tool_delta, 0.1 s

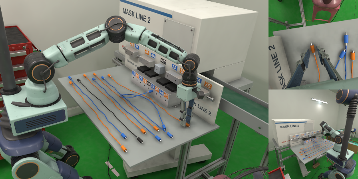R 273 666 951, 6 100 -6, -76 1 -64, 30. Base. Camera 696, 2 48 88, 100 -5 0

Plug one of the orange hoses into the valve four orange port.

R499500507500500500500
